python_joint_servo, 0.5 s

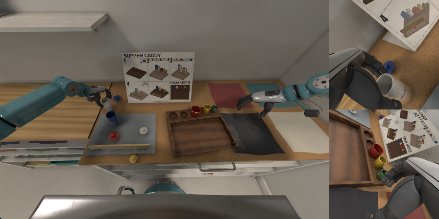R joints 77 81 -80 96 115 -54 -52, 455 -397 944, 0 0 -100, 57 82 0, 68, tips 15 5 124, 21 88 125, 4 88 125. L joints 59 56 -60 84 64 -48 11, 583 352 872, 0 0 -100, -97 25 0, 60, tips 15 -9 125, 21 -85 126, 4 -84 125. Torso joints 308. Base. Head 0 52. Camera 143 0 1357, 62 0 -79, 0 -100 0
right.servo_j([1.351, 1.419, -1.400, 1.678, 1.999, -0.951, -0.900])
right.gripper.move(0.068)
right.move_thumb(0.015, 0.005, 0.124)
right.move_index(0.021, 0.088, 0.125)
right.move_middle(0.004, 0.088, 0.125)
left.servo_j([1.032, 0.982, -1.054, 1.467, 1.110, -0.845, 0.198])
left.gripper.move(0.060)
left.move_thumb(0.015, -0.009, 0.125)
left.move_index(0.021, -0.085, 0.126)
left.move_middle(0.004, -0.084, 0.125)
torso.move(0.308)
base.move(0.000, 0.000, 0.000)
head.move(0.002, 0.907)

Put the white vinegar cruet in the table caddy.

right.gripper.move(0.069)
right.move_thumb(0.016, 0.004, 0.124)
right.move_middle(0.004, 0.089, 0.125)
left.servo_j([1.032, 0.983, -1.054, 1.467, 1.108, -0.844, 0.199])
left.gripper.move(0.050)
left.move_thumb(0.015, -0.015, 0.125)
left.move_index(0.021, -0.079, 0.126)
left.move_middle(0.004, -0.077, 0.125)
head.move(0.000, 0.907)
